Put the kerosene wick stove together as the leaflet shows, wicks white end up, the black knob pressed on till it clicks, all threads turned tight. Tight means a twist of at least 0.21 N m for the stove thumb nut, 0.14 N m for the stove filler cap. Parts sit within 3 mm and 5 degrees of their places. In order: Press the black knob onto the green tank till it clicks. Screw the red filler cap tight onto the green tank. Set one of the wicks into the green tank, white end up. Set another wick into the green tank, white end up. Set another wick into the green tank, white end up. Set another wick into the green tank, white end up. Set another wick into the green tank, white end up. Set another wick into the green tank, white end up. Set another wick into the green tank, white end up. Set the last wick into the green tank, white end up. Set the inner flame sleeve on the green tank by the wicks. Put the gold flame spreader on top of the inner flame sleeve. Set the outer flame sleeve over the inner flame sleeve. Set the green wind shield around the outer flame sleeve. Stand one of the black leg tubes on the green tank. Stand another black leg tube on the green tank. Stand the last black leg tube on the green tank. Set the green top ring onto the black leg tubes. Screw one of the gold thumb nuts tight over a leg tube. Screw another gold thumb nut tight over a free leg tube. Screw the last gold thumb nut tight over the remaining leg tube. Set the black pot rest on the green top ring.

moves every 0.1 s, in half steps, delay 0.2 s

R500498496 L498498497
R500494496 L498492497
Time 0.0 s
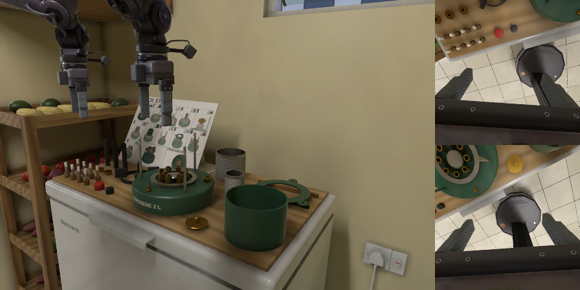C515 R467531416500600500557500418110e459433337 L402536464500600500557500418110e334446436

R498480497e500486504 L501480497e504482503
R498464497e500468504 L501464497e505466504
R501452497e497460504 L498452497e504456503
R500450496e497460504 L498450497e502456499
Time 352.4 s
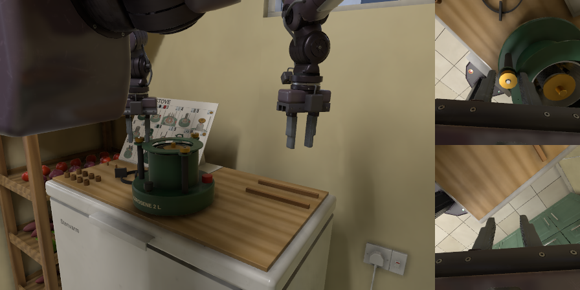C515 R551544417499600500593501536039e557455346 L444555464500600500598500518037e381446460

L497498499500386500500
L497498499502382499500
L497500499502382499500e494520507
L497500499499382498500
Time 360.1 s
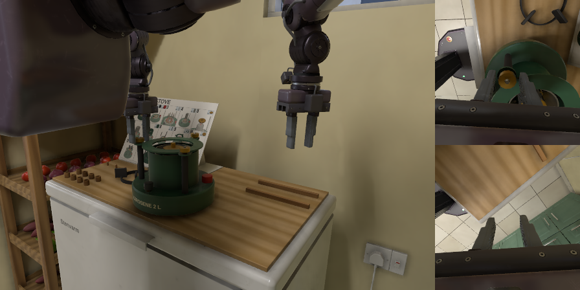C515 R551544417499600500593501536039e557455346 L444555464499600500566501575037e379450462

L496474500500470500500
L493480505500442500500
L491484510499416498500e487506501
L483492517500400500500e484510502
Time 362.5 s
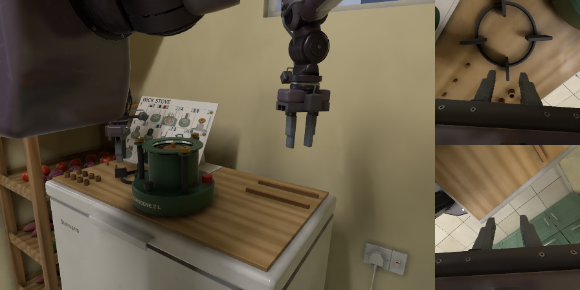C515 R550544417499600500593501536039e557455346 L418581500500600500505500400037e362480463

hold
hold
hold
hold
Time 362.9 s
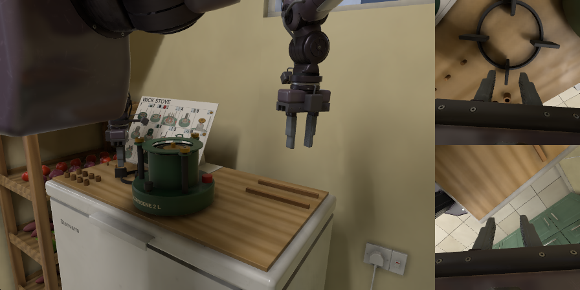C515 R550544417499600500593501536039e557455346 L418585500500600500519500402037e362482463

hold
L500498500
hold
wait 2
L499512496498500501483
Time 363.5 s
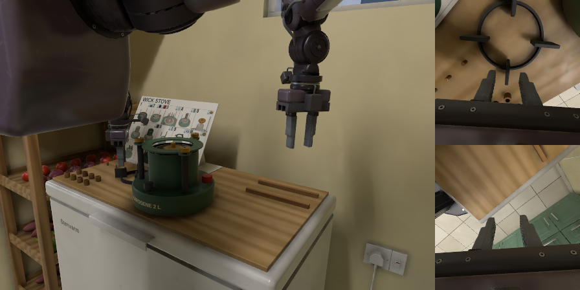C515 R550544417499600500593501536039e557455346 L418585500501600500519500402037e363482463

L499526496
L499532498
L499532498501498502500
L499528498
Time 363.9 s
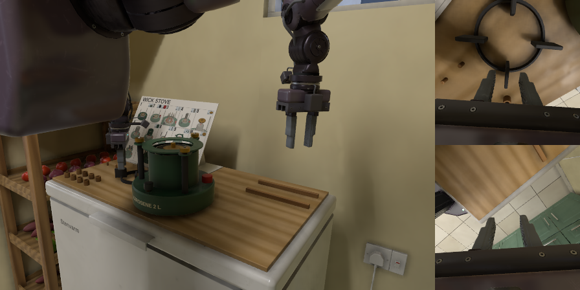C515 R550544417499600500593501536039e557455346 L418589500500600499519499402034e364483463

L499524496
L497512497
hold
L499498498
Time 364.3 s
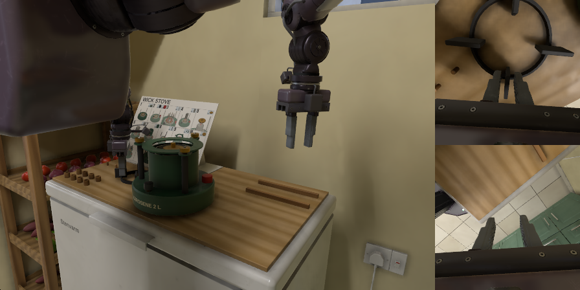C515 R550544417499600500593501536039e557455346 L418595500499600499520500402020e366486464

hold
L499498498500500500480
hold
L499498498500502500500
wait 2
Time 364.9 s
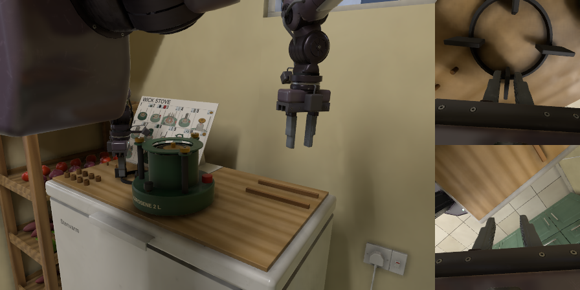C515 R550544417499600500593501536039e557455346 L418595500499600499520500402020e367487463

hold
hold
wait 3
L497492499
L497472499
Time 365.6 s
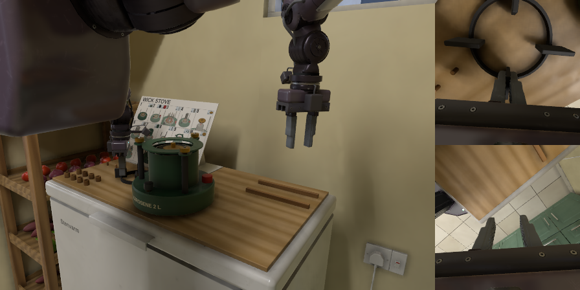C515 R550544417499600500593501536039e557455346 L418595500499600499519500402006e367487464

L499448498
L501422497
L502404495e484454498
L507394491499504498500
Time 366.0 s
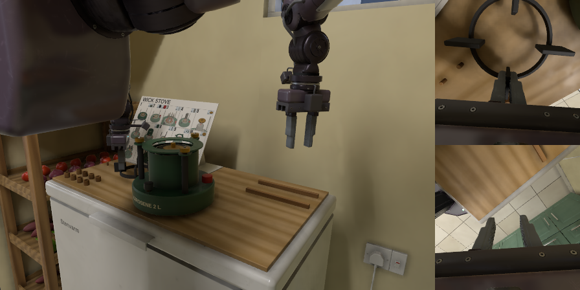C515 R550544417499600500593501536039e557455346 L418588500499600499519500402006e365484463

L514392486500508500500e493448499
L524396480500514500500e511434500
L535402473500520500500e521420498
L547410462500526500500e529424497
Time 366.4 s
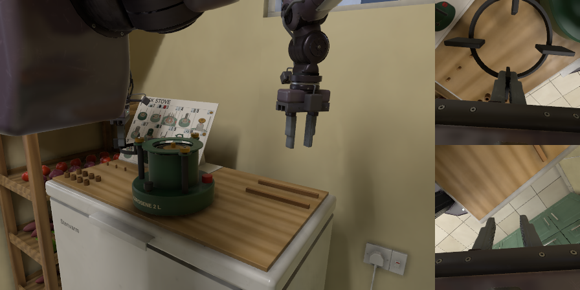C515 R550544417499600500593501536039e557455346 L420568498499600500516500401006e360473462

L557420454500530500500e540432497
L562438450500534500500e547448499
L566454450499536498500e549462500
L566468450499538498500e555462497
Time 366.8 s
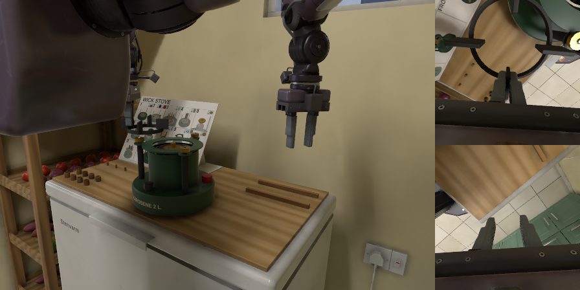C515 R550544417499600500593501536039e557455346 L432546489499600500493500400006e366457462

L565478448500538500500e559466496
L565492446500536500500e560482500
L564504449499536498500e559496502
L558518456499532498500e557506503
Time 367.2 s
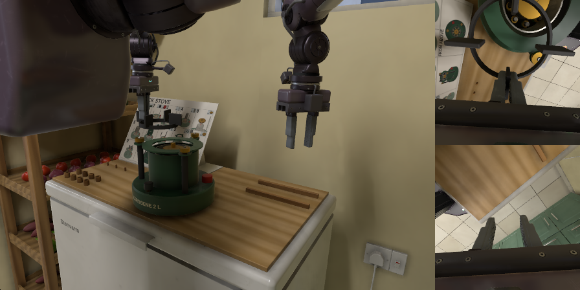C515 R551544417499600500593501536039e557455346 L447541478499600500465500406006e377448461

L545530463499526498500e551514503
L526536479499516498500
L506534493
L497520499e503520507
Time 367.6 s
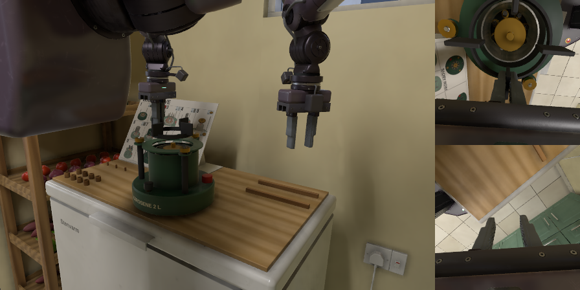C515 R551544417499600500593501536039e557455346 L459546469499600500445500417006e389448461

Le502516506
hold
hold
hold
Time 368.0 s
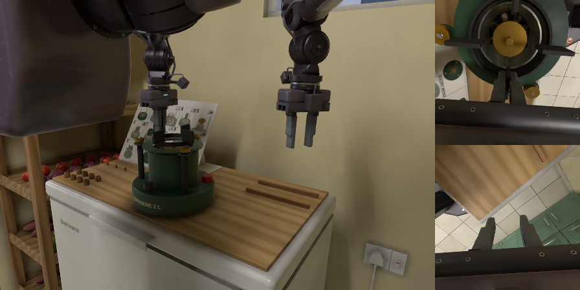C515 R550544417499600500593501536039e557455346 L459550469499600500444500417006e391452462

hold
L495498498
hold
hold
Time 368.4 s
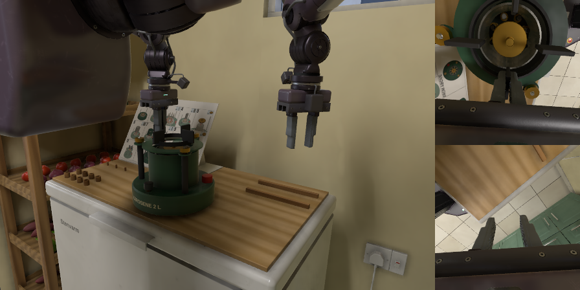C515 R551544417499600500593501536039e557455346 L459550469499600500444500417006e391452462

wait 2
L497498499
L497500499
L497502499499502498500
L497502499
